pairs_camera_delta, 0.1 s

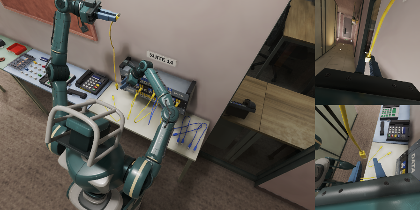R -211 -121 1098, -72 42 56, 4 -78 63, 34. L -180 -365 756, 97 25 1, 20 -79 58, 14. Base. Camera 1929, 4 -59 -81

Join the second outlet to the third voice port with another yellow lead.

R: position x=-3 y=+3 z=-2 | L: position x=+0 y=+0 z=+0 grip=-14
